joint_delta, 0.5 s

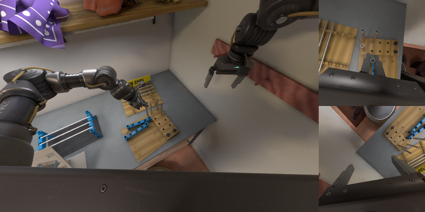R joints 130 34 -119 115 -71 26 167, 496 -256 440, 0 0 -100, 0 100 0, 110. L joints 79 34 -94 111 -53 -18 -85, 532 93 228, 23 -45 -87, -89 -45 0, 11. Torso joints 889. Base. Head 1 54. Camera 144 0 775, 57 2 -82, 2 -100 0

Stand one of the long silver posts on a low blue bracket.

R500500500501500499501500 L497715497627509455567489
